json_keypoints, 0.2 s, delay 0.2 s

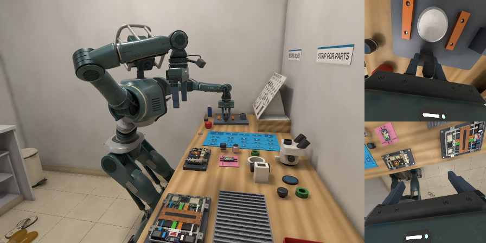R 336 -343 332, 0 0 -100, 0 -100 0, 110. L 470 433 56, 0 0 -100, 100 5 0, 32. Base. Camera 530 -1083 484, -24 93 -29, 97 24 -5
{"right": {"points": [336.0, -343.3, 452.4, 336.1, -278.2, 332.4, 336.1, -408.2, 332.4]}, "left": {"points": [470.6, 432.5, 176.2, 496.1, 434.3, 56.1, 444.5, 431.7, 56.2]}, "base": [0.0, 0.0, 0.000]}

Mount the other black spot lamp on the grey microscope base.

{"right": {"points": [336.5, -343.0, 452.3, 336.5, -277.9, 332.3, 336.5, -407.9, 332.2]}, "left": {"points": [470.7, 431.8, 165.3, 480.3, 432.5, 45.2, 460.3, 431.5, 45.3]}, "base": [0.0, -0.1, 0.000]}
